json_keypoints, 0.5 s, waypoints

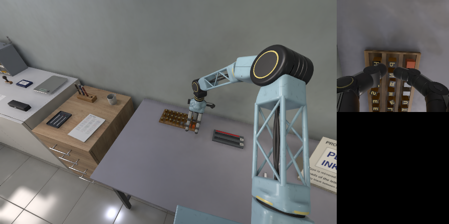R 773 231 815, 0 0 -100, -100 7 0, 10, tips 0 -23 176, 30 121 160, 0 11 169, -30 121 160. Camera 18 224 1645, 67 17 -72, 25 -97 0
{"arm": {"points": [773.4, 230.6, 934.6, 788.5, 229.5, 814.6, 758.1, 231.6, 814.7], "thumb": [0.0, -22.9, 175.7], "index": [30.3, 120.9, 160.4], "middle": [0.0, 10.8, 169.2], "ring": [-30.3, 120.9, 160.5]}}

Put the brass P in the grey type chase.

{"arm": {"points": [773.4, 230.6, 934.6, 804.3, 228.4, 814.6, 742.3, 232.8, 814.7], "thumb": [0.0, -45.0, 169.8], "index": [30.3, 124.9, 156.5], "middle": [0.0, 29.8, 160.1], "ring": [-30.3, 124.8, 156.5]}}
